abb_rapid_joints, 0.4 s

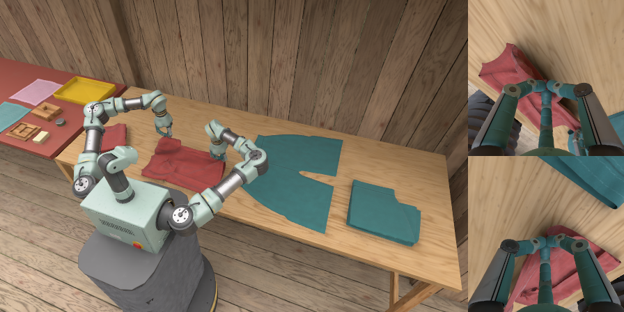R joints 101 34 -97 102 -121 101 37, 531 -152 80, 15 0 -99, -99 0 -15, 0, tips 0 -8 143, 8 3 143, -7 2 143. L joints 110 31 -100 91 -110 108 24, 538 156 149, 5 0 -100, 100 -1 5, 2, tips 0 10 144, 7 -4 143, -8 -4 143. Torso joints 243. Base. Camera -402 -613 1226, 62 26 -74, 35 -93 -3
T_ROB_R: MoveAbsJ [101.1,33.8,-97.4,101.7,-120.7,100.9,36.8], vmax, fine, tool0;
T_ROB_R: g_MoveTo 0.2;
T_ROB_R: Set_thumb [0.0,-7.9,142.8];
T_ROB_R: Set_index [8.0,3.3,142.7];
T_ROB_R: Set_middle [-7.3,2.4,142.6];
T_ROB_L: MoveAbsJ [109.9,30.9,-99.5,90.9,-110.4,108.1,23.8], vmax, fine, tool0;
T_ROB_L: g_MoveTo 2.1;
T_ROB_L: Set_thumb [0.0,9.9,143.7];
T_ROB_L: Set_index [7.1,-4.2,142.8];
T_ROB_L: Set_middle [-8.2,-3.6,142.7];
Set_torso [242.9];
Set_base [0.0,0.0,0.0];

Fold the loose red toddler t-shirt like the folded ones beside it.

T_ROB_R: MoveAbsJ [98.7,32.4,-98.2,96.9,-120.9,98.9,34.5], vmax, fine, tool0;
T_ROB_R: g_MoveTo 19.5;
T_ROB_R: Set_thumb [0.0,10.4,130.6];
T_ROB_R: Set_index [-17.4,-10.1,121.7];
T_ROB_R: Set_middle [18.1,-10.6,121.5];
T_ROB_L: MoveAbsJ [106.1,28.6,-100.6,84.6,-111.5,105.0,21.2], vmax, fine, tool0;
T_ROB_L: g_MoveTo 19.3;
T_ROB_L: Set_thumb [0.0,-11.1,129.7];
T_ROB_L: Set_index [-18.7,10.8,120.8];
T_ROB_L: Set_middle [17.8,10.2,121.7];
Set_base [0.2,0.0,0.0];
